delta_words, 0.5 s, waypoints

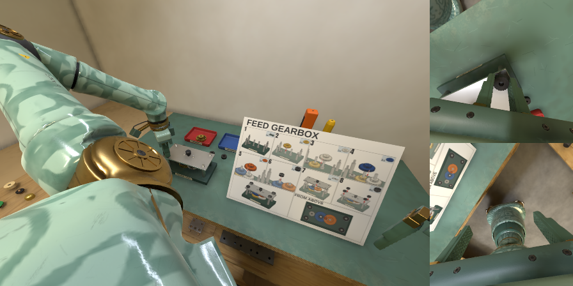R 295 274 41, 0 100 0, 47 0 -88, 110. L -197 424 470, 0 100 1, -47 -1 88, 25. Base. Head 62 39. Camera 524, 0 63 78, 100 0 0

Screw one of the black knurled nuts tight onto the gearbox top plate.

R right 1 L right 2 down 4 near 1 cw 69 close 24 B500500500
